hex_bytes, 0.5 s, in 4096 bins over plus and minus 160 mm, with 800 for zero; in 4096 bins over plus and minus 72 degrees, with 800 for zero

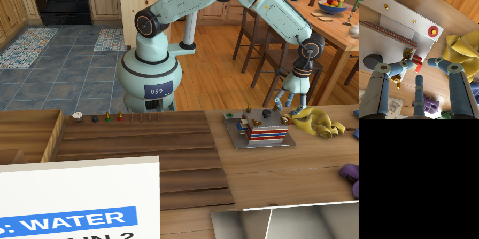R 446 559 782, 0 100 1, 100 0 4, 39, tips 0 -24 145, 25 14 147, -25 15 146. Base. Camera 681, 3 63 77, 100 -5 0

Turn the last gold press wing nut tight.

90C72F803800800800B0F8007C680B800800800800800800800800800
